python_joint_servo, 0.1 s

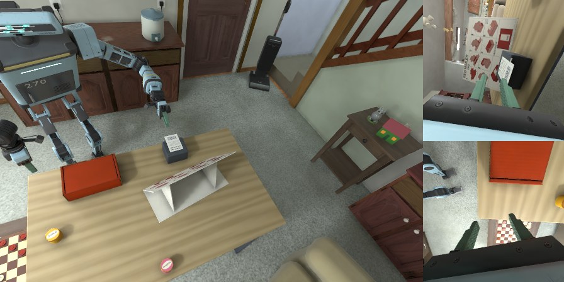R joints 123 46 -93 100 94 -90 -34, 523 -238 172, 0 0 -100, 100 -3 0, 66. L joints 42 59 -23 97 -110 7 79, 631 393 130, 93 -33 -15, -14 6 -99, 30. Torso joints 402. Base. Camera 1316 -117 1075, -36 52 -78, 68 72 17
right.servo_j([2.142, 0.795, -1.627, 1.738, 1.638, -1.573, -0.597])
right.gripper.move(0.066)
left.servo_j([0.732, 1.031, -0.408, 1.696, -1.915, 0.121, 1.375])
left.gripper.move(0.030)
torso.move(0.402)
base.move(0.000, 0.000, 0.000)

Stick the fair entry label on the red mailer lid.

right.servo_j([2.142, 0.794, -1.627, 1.737, 1.638, -1.573, -0.597])
right.gripper.move(0.026)
left.servo_j([0.740, 1.033, -0.426, 1.689, -1.900, 0.103, 1.368])
